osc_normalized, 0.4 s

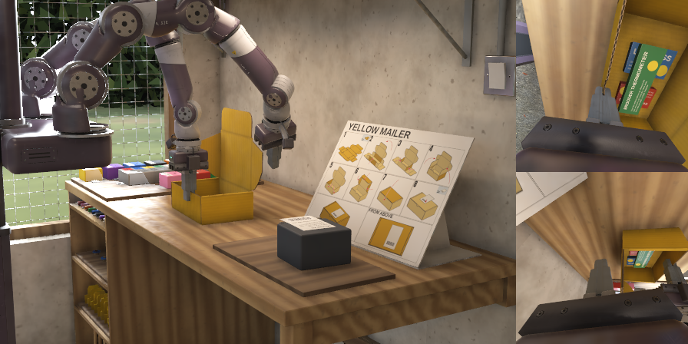R 558 -170 1010, 22 49 -85, -97 5 -22, 0. L 384 -22 911, 0 1 -100, 100 -5 0, 2. Base. Camera -375 -1799 1316, 47 86 -17, 88 -48 0

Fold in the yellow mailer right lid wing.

[-0.091, 0.014, -0.004, 0.001, 0.001, 0.056, 1.00, 0.000, 0.000, 0.000, 0.000, 0.000, 0.000, 1.00, 0.000, 0.000, 0.000]
